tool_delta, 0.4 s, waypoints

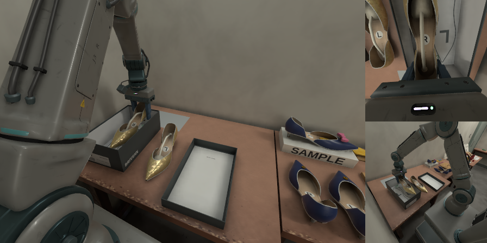R -169 351 620, 0 100 0, -94 0 35, 50. Base. Camera 449, 0 52 85, 100 -1 0

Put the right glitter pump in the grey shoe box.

R501498550500500500491 B500500500
